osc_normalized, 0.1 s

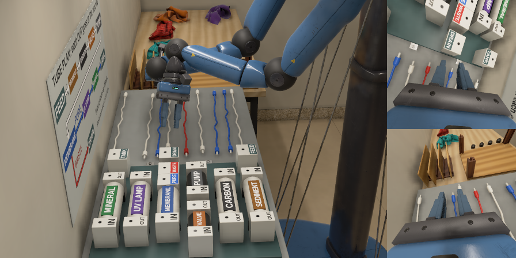R 534 -368 107, -15 -85 -50, -98 18 0, 29. L 564 49 126, 22 45 -87, 97 -2 23, 29. Base. Camera 743 1398 848, -16 -86 -48, -98 20 -3

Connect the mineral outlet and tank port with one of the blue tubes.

[0.000, -0.001, -0.051, 0.000, 0.000, 0.000, 0.38, -0.001, 0.003, -0.055, 0.000, 0.000, 0.000, 0.39, 0.000, 0.000, 0.000]
